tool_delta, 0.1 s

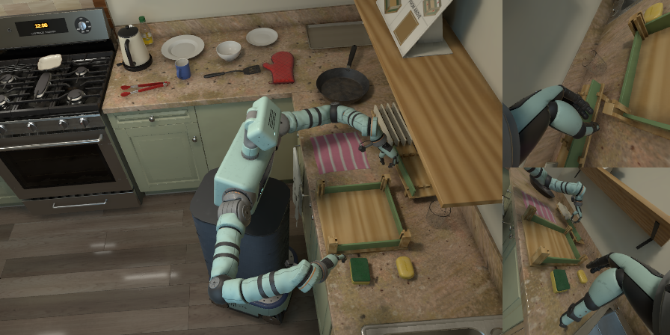R 171 1279 650, 17 98 14, 76 -22 61, 81, tips 13 -10 103, 18 89 104, 3 90 105. L 474 1369 1166, 5 100 6, -87 1 49, 15, tips 13 -25 104, 18 -53 105, 4 -53 105. Base. Camera 2421, -5 76 65, 100 7 0

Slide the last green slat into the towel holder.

R500500500t500500500i500500500m500500500 L484485501499502482501t500500500i500500500m500500500 B500500500
